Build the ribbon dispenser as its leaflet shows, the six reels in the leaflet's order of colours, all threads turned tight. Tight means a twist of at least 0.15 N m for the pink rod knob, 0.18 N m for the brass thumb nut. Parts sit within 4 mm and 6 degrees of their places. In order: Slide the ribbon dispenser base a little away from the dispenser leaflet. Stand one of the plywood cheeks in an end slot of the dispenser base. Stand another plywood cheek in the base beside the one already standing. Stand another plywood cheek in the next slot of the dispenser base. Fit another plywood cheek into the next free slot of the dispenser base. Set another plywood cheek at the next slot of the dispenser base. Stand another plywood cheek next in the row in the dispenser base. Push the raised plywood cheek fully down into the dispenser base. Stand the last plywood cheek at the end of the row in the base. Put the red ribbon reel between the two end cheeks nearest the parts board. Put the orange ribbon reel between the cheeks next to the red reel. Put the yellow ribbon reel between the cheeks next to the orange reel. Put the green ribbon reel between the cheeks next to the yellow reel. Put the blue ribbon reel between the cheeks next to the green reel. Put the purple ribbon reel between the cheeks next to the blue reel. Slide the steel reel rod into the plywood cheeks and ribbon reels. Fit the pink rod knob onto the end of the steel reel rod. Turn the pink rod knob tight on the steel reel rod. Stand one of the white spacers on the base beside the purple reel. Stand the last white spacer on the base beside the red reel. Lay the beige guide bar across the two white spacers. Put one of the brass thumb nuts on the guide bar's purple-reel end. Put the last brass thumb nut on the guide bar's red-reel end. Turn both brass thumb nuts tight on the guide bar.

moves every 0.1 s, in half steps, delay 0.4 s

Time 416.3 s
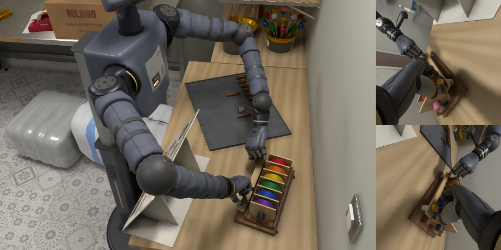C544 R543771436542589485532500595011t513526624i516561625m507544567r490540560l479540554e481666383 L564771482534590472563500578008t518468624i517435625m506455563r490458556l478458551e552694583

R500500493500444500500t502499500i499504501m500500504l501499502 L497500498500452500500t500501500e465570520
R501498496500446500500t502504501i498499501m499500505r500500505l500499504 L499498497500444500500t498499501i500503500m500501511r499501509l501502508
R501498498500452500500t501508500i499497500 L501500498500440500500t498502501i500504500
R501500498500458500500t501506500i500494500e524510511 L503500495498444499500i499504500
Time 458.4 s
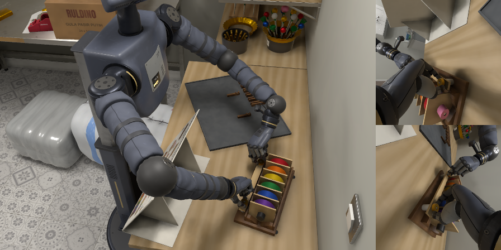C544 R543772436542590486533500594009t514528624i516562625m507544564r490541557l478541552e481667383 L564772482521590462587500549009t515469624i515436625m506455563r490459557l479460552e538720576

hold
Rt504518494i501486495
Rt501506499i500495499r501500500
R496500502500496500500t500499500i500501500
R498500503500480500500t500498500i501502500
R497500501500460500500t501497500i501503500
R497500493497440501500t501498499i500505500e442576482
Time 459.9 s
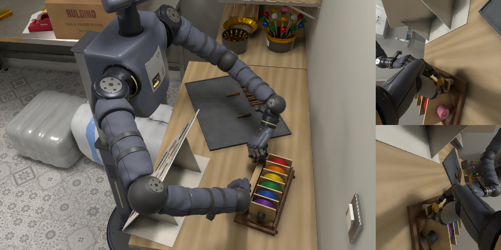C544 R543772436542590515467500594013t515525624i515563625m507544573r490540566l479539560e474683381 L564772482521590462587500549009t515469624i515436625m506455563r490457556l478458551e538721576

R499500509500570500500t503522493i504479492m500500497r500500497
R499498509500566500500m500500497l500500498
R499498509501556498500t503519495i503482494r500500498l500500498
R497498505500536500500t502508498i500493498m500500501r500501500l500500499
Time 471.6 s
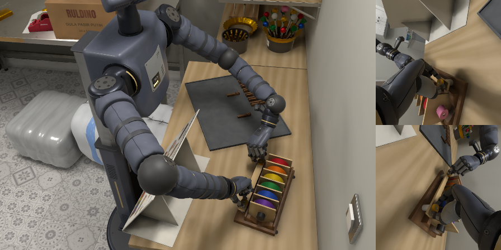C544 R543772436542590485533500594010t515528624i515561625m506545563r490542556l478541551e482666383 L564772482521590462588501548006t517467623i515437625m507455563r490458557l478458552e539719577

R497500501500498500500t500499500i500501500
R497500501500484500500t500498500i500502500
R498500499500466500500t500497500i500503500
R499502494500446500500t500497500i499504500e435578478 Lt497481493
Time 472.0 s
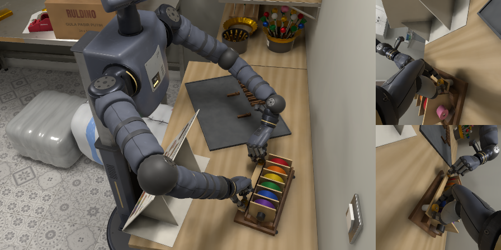C544 R543772436542590485533500594011t515527624i516562625m506545563r490543556l478542551e482666383 L564772482520590462588501548007t517468623i515437625m507455563r490458556l478458551e539719577

R499500487500430500500t500503499i499501500m500499508r500498507l501497506
R501498491500428500500t500506499i500497499m500499511r500497510l501497509
R502498494500436500500t501514497i502489497m500499508r500498507l501498506e520528514
R501500498502458501500t500500501i500500501m500500504r500500503l500500503
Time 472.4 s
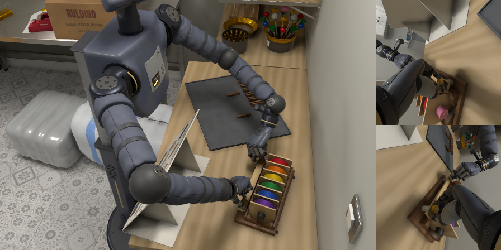C544 R543772437543590492517500599016t515523625i516564625m506545563r490543556l478542551e476672381 L564772482521590462588501548006t517468623i515437625m507455563r490458556l478458551e539719577

Rt500501500i500501500m500500502r500500502l500500501
R499500502500512500500t500509498i501492498m500501500r500501500l501500500
R499500504500538500500t501519494i502483494m500500497r500500497l501500497e481486489
R499500504500558500500t502522493i503481493r500500497l501500497
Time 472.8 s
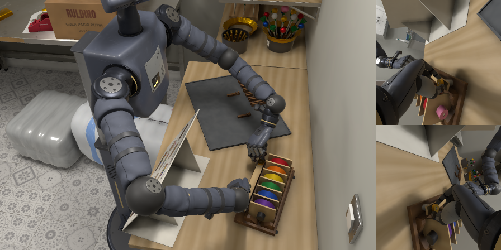C544 R543772436542590513469500595010t516527624i516563624m506543572r490540564l479539558e473683381 L564772483520590462588501548006t516468623i515437625m507455563r490458556l478458551e539719577

R500500507500568500500m500500497r500500497e498458492
R500500507500566500500t503522493i503481493m500500497r500500497l500500498
R500500510502558501500m500500497l500501498
R499498504501544498500t503523493m500500497r500500497l500501498
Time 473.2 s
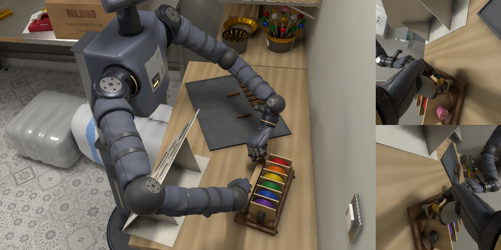C544 R543772436543590507483500599010t515528624i516561624m507543571r490541563l479539557e472683380 L564772483520590462588501548006t516468623i515437625m507455563r490458556l478458551e539719577

R497498501500522500500i503484494m500500497r500501497l500501498
hold
R498500499t504524492m500500497r500501498l500501498
hold
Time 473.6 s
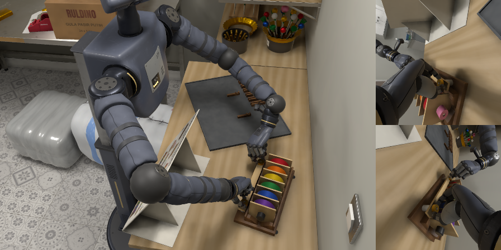C544 R543772436542590488528500596010t514527624i516560624m507543568r490540560l479540554e477671381 L564772482521590462588500548006t516468623i515437625m507455563r490458556l478458551e539719577

Lt497482494
Rt505522493i503482493m500501499r499501499l500501499
hold
hold
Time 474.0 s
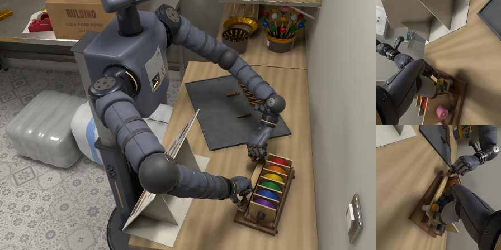C544 R543772436541590486533499594009t514528624i516561625m507544564r490541558l478541552e482666384 L564772483520590462588500548006t516468623i515437625m507455563r490458556l478458551e539719577

Rt502513497i501490497
R498500503500496500500t500501500i500499500r501500500
R498500503500478500500t500499500i500501500m500499500
R498502499500460500500t500498500i500503500e428578470
R498502489497442501500t500500499i499505500
R501500488500432500500t500503500i498501501m500499508r500498508l501497507e466568496
R502500489500432500500t501507499i499498500m499500511r499498509l501497508 Lt497480493
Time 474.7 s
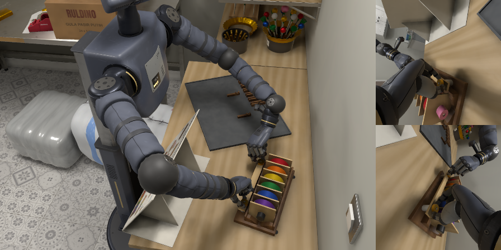C544 R543772437542590487531499595013t514525625i517561625m507544563r490542556l478542551e482666383 L564772483520590462588501548006t516468624i515437625m507455563r490458556l478458551e539719577

R504498498501438498500t502514497i501490497m499500507r499499506l501498506
R501500498500460500500t502521494i503483494m500501500r499501499l500501499
R500500500500486500500t501524492i503480492m500500497r500500497l501500497
R499500502500516500500m500500497r500500497l501500497
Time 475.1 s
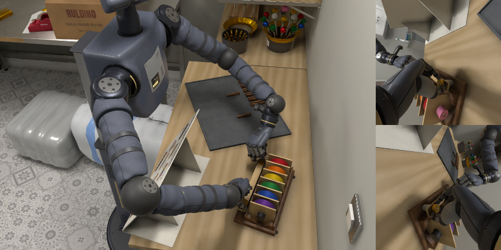C544 R543772436544590505488500599014t515525624i515565625m507543567r491541560l479540554e470681379 L564772483521590462588500548007t516468624i515438624m507455563r490458556l478458551e539719577

R497500505500542500500m500500497r500500497l501501498
R498500506500558500500t500522493m500500497l500500498e482474488
R500500507500566500500m500500497r500501497l500500498
R500500507500562500500m500500497l500500498
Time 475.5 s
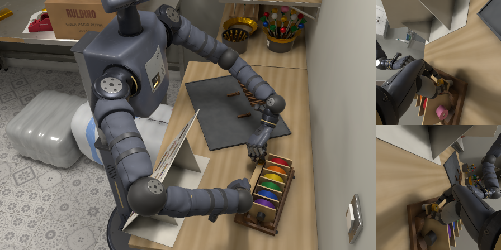C544 R543772436542590514467500594010t516528624i515562624m506543570r490541562l479539556e473685381 L564772483520590462588501548006t516468624i515438625m507455563r490458556l478458551e539719577

R500500510503548499500
R502498508503536499500m500501498r500501498l500501499
R501498503500526500500e555446523
R500498500499514502500t504524492i503484494m500501499l500501499
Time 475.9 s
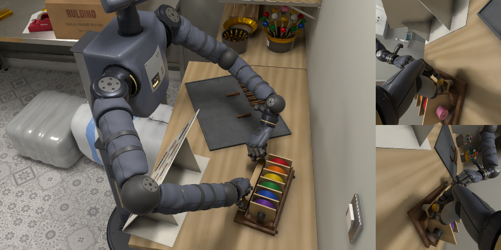C544 R543772436544590495509501600010t514528624i515562624m506543566r490541559l479540553e470680379 L564772483521590462588500548006t516468624i515438625m507455563r490458556l478458551e539719577

hold
Rt504525492m500501499r500501499l500501499
hold
hold
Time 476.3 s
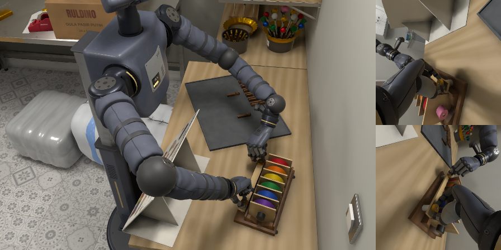C544 R543772436542590486532500595011t514527624i516561624m506544564r490542557l478541552e481667383 L564772483520590462588501548006t516468624i515438625m507455563r490458556l478458551e539719577

hold
hold
Rt502515496i502489496
R499500502500496500500t500502500i500498500
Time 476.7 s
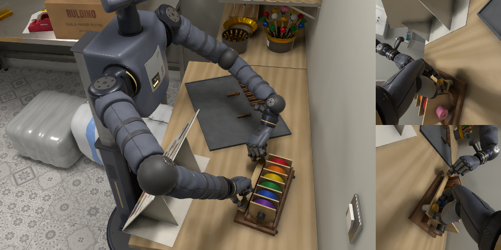C544 R543772436541590486533500594011t514527624i516561624m506545563r490543556l478542551e482667383 L564772483520590462588501548006t515468624i515438625m507455563r490458556l478458551e539719577

R498500503500480500500t500499500i500501500
R498500499500460500500t500498500i500503500
R498502492500440500500t500499499i500505500e434584479
R500502486498428499500t500504500i499499501m500498512r500497510l501497509
R501500491501428498500t501508499i500497500m500498511l501497508e506540509 Lt496481493
R502500494502440501500t502516497i501489497m500499507r500499506l501499505
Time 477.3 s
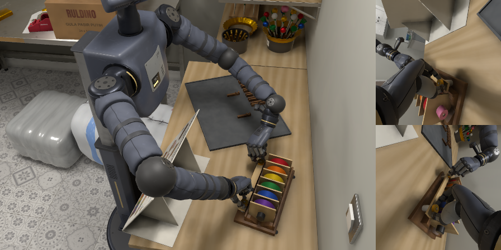C544 R543772437542590488527500596014t514524625i516561625m506545563r490543556l478542551e479669382 L564772483520590462588501548006t515468624i515438625m507455563r490458556l478458551e539719577

R501500498502466501500t500503500i500499500m500501503r500500503l500500502
R500500500500492500500t500510498i501491498m500501500r500501500
R499500502500522500500t500519495i502483495m500500497r500500497l500500498
R499500504500544500500t501524492i503478492r500500497
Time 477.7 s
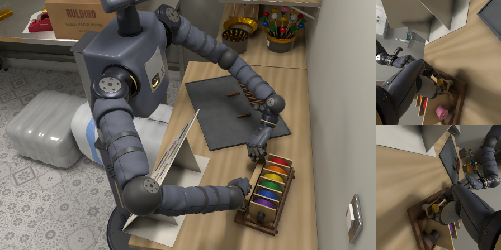C544 R543772436544590508480500598013t515525625i516563625m507543571r490540563l479539557e472682380 L564772483521590462588500548006t515468624i515438625m507455563r490458556l478458551e539719577

R499500504500560500500t501517495i502486495r500500497l501501497
R501500506500568500500t502511497i501493498m500500497r500500497l501501498e506452495
R502500508500566500500m500500497l501501498
R502500508500556500500t503513497i501491497m500500497r500500497l500500498
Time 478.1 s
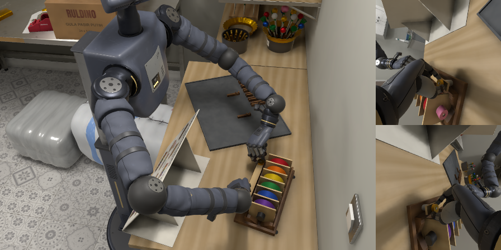C544 R543772436542590513472500596011t515527625i516562625m507544572r490540565l479539558e473683381 L564772483520590462588501548006t515468624i515438625m507455563r490458556l478458551e539719577

R501498503500536500500t504516496i502489497m500500497r500500497l500500498
R498498499500516500500t504520495i502488496m500500497l500500498
Rt504522494i502486495m500500497r500501498l500501498
Rt504523492i503483493m500501498
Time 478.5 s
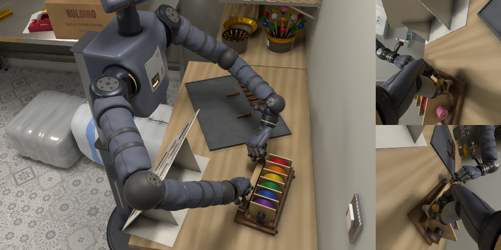C544 R543772436543590492517500598011t513526624i516561625m507544568r490540561l479540555e475674380 L564772483521590462587500548006t515468624i515438625m507455563r490458556l478458551e539719577

Rt504524492i503481492m500501498l500501499
Rr499501499l500501499
hold
Rr499501499
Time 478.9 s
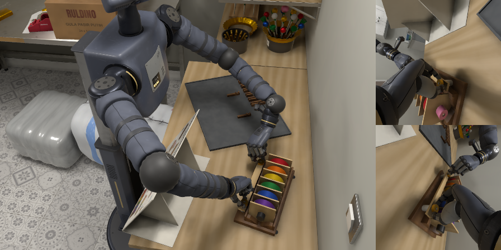C544 R543772436542590485534500594010t514527624i516561625m507544565r490540558l479540552e483665384 L564772483520590462588501548006t515468624i515438625m507455563r490458556l478458551e539719577

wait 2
R497500501500498500500t503515496i502488496r500501500 Lt498488496i502513496
Rt501504499i501497499r501500500 L501500496t500497499i501503499
Rt500499500i500501500r500499500 Lt500501500i500499500
R497500501499494502500t500498500i500502500 L501500496498494499500t500502500i500498500
